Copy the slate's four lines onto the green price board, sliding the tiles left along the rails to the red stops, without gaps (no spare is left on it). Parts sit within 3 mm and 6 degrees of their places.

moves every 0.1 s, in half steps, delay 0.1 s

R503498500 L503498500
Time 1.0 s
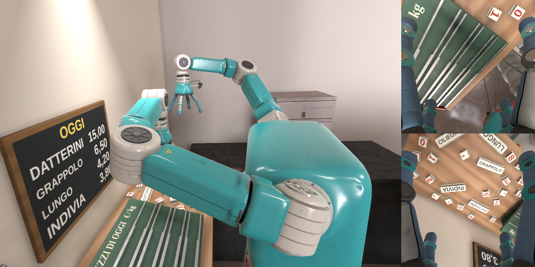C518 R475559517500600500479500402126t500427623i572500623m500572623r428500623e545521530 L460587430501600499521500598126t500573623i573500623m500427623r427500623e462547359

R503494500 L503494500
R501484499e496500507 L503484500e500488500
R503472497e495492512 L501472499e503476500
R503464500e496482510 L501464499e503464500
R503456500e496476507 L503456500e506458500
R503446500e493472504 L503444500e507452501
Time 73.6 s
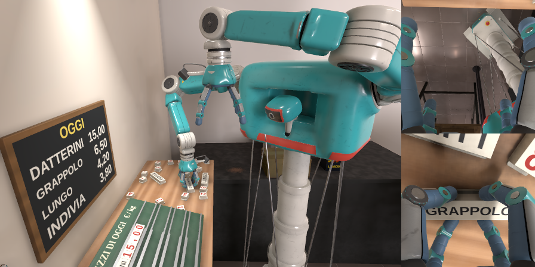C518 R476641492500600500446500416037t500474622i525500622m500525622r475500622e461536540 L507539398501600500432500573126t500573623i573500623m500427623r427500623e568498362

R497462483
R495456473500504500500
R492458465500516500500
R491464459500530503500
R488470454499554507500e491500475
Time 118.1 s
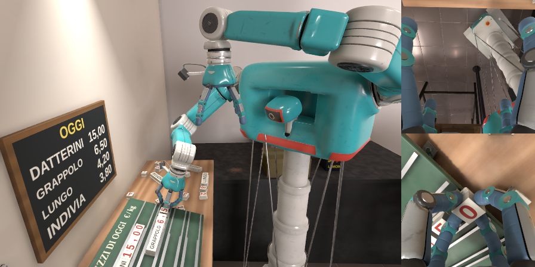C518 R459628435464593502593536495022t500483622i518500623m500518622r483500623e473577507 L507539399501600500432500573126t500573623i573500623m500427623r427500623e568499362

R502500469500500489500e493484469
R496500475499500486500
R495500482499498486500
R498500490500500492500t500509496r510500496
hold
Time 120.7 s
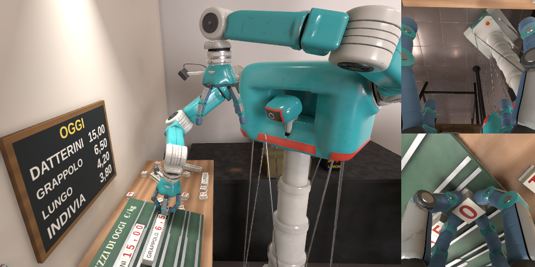C518 R458628427474597501596526495022t500482622i518500623m500518623r483500623e469571499 L507539399501600500432500573126t500573623i573500623m500427623r427500623e568498362

R502498504t500507497i491499496m500491496r509499496
R502498507t500502499i497500499m500497499r503500499
R500498508t500499500i501500500m500501500r499500500
R502496507499498499500t500498500i502500500m500502500r498500500
R503492508486496501500t500497500i503500500m500503500r497500500
R503490511470492503500t500496500i504500500m500504500r496500500
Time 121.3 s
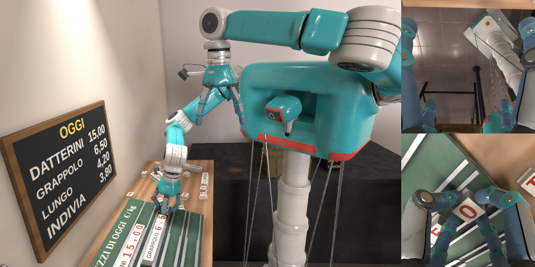C518 R459628428475597501597525495026t500481623i519500623m500520623r481500624e469571500 L507539398501600500432500573126t500573623i573500623m500427623r427500623e568498362

R503490508465490503500t500494500i506500500m500506500r493500500
R503490500463490501500t500495500
R502490489463492501500i504500500
R501490482468492503500t500498500
R499492469479494502500
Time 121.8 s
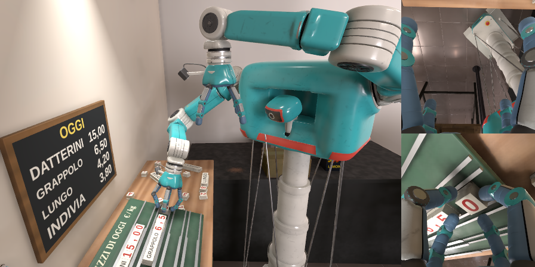C518 R459626428474592469597526495038t500474623i525500623m500526623r474500623e470572517 L507539398501600500432500573126t500573623i573500623m500427623r427500623e568498362

R500496456
R498498443
R499500439
R499498436
R498496438
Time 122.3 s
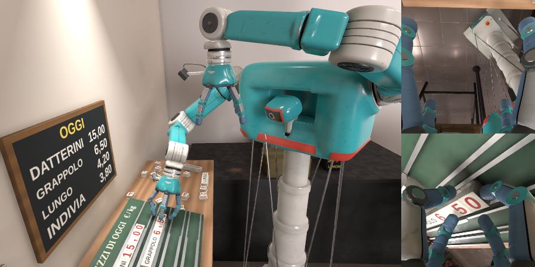C518 R458626415474588460596526495040t500473623i527500623m500527623r474500623e471574509 L507539398501600500432500573126t500573623i573500623m500427623r427500623e568498362

R499496439
R499498439
R499498442
R498496449
R500496459
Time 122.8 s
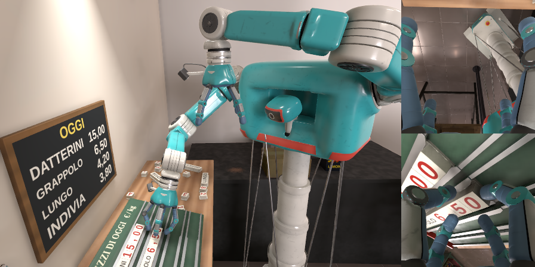C518 R458626398474588460596526495040t500473623i527500623m500527623r474500623e473574492 L507539398501600500432500573126t500573623i573500623m500427623r427500623e568498362

R500498467
R499498480
R500496489
R501496493i498500500
Ri496500500
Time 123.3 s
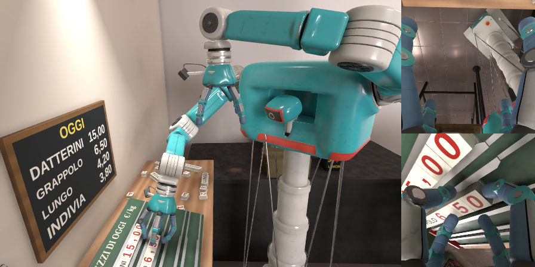C518 R457626390474588461596526495040t500473623i530500623m500527623r474500623e475572484 L507539399501600500432500573126t500573623i573500623m500427623r427500623e568498362

Ri494500500
Ri493500500
Rt500495500i497500500m500505500r495500500
R502496504t500487501i507500500m500514501r486500500
R502490513t500486500i510500499m500514500r486500499
R504484520i512500499r489500500
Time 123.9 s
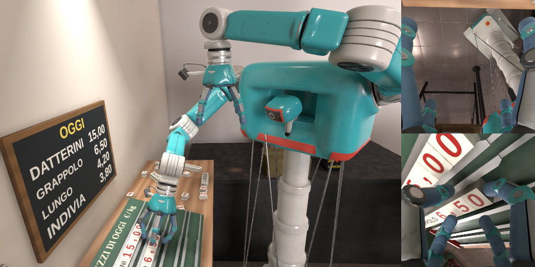C518 R457625390474588461596526495048t500469623i532500624m500530623r470500624e475572484 L507539399501600500432500573126t500573623i573500623m500427623r427500623e568498362

R505476530500500500500i507500500
R510468553503498500500i503500500
R513466577503496500500r499500500e470490573
R516472597507492501500
R521482607513486501500
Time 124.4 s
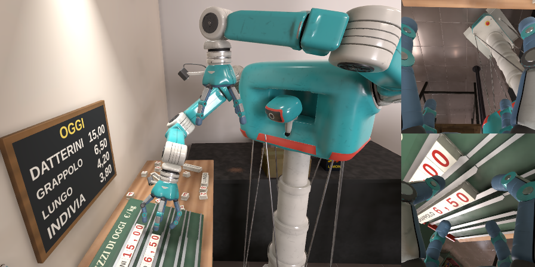C518 R459619402475589461596526497069t500459623i542500624m500541623r459500624e470571495 L507539398501600501432500573126t500573623i573500623m500427623r427500623e568498362

R524490610515482498500
R525496608515480498500
R527500607517480499500
R528502608518480498500
R529506606517478497500
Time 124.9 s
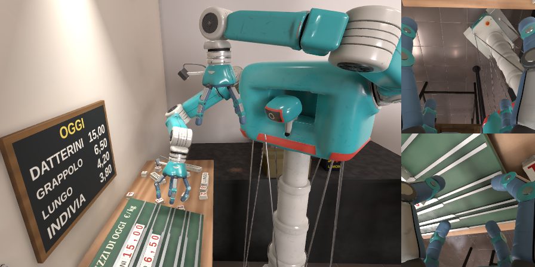C518 R466617431480593470595525516069t500459623i542500624m500541623r459500623e466567520 L507539398501600500432500573126t500573623i573500623m500427623r427500623e568499362

R532508606517478497500
R535510603517478497500
R536512602515480495500e507458569
R538514603515480495500
R538516603515478495500
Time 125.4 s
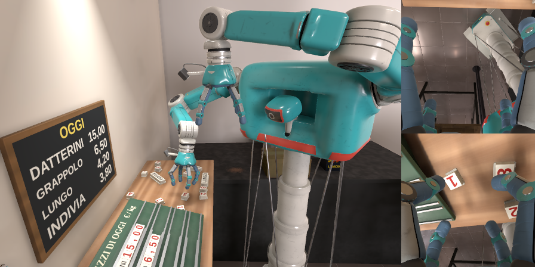C518 R475621460488598482591518538069t500459623i542500624m500541623r459500623e467557541 L507539398501600500432500573126t500573623i573500623m500427623r427500623e568499362

R539518602514478494500
R542520599514478494500
R545524596514478494500
R544528593514478494500
R543530581511482494500
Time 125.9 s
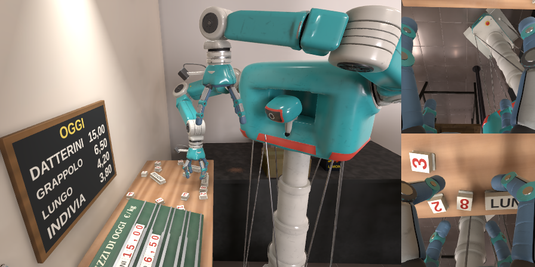C518 R486627488496600493581507558069t500459623i542500624m500541623r459500623e473546557 L507539399501600500432500573126t500573623i573500623m500427623r427500623e568499362

R538530565507486496500
R528526543504492498500e510498512
R518520522503496500500
R507510507
hold
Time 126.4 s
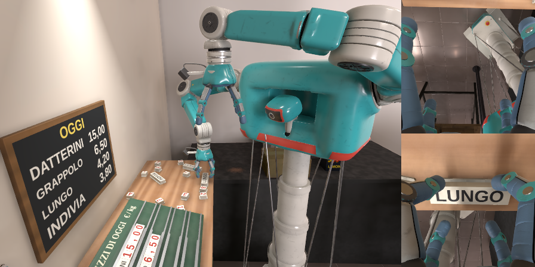C518 R495635503499600500574501567069t500459623i542500624m500541623r459500623e477544563 L507539399501600500432500573126t500573623i573500623m500427623r427500623e568498362

hold
hold
R499510499500502500500t500508500i491500500m500492500r509500500
R496524499500504500500t500512500i488500500m500488500r512500500
R496528502t500512500i488500499m500488500r512500499
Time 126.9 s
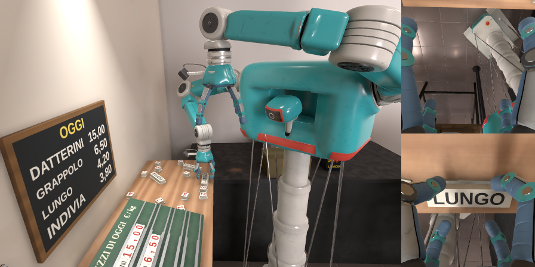C518 R494637503500600500574500567063t500462623i539500624m500538623r462500624e477545563 L507539398501600500432500573126t500573623i573500623m500427623r427500623e568498362

R499524501500502500500t500512500i487500499m500488500r513500499
R500514500t500502500i497500499m500498500r503500499
R500504500t500504499i492500498m500493498r508500498
Rt500508496i487500495m500487495r513500495
Rt500511496i484500494m500484494r517500494
hold
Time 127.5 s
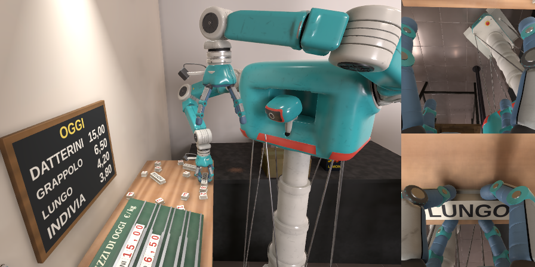C518 R494642503500600500575500566039t500474622i526500622m500526622r474500622e478549562 L507539399501600500432500573126t500573623i573500623m500427623r427500623e568498362

Ri486500495m500487495r514500495
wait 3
R501494501
R500484500
R498472493
R493456472
R487444452
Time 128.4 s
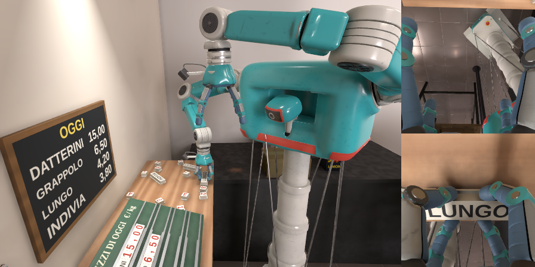C518 R494639503500600500575500566037t500475622i525500622m500525622r475500622e477547562 L507539399501600500432500573126t500573623i573500623m500427623r427500623e568498362

R480448430500500503500
R477458413500500506500
R475468403500500511500
R475478403501500514500e473554415
R477484402501500517500e475550403
